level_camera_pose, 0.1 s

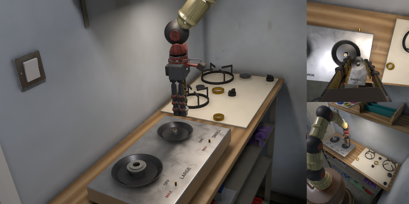R 53 543 1065, 0 100 1, 38 -1 93, 44. Base. Camera 699, -4 43 90, 100 10 0
R513636516500600501538499593044 B500500500

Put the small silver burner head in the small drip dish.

R506637508500600500538500593038
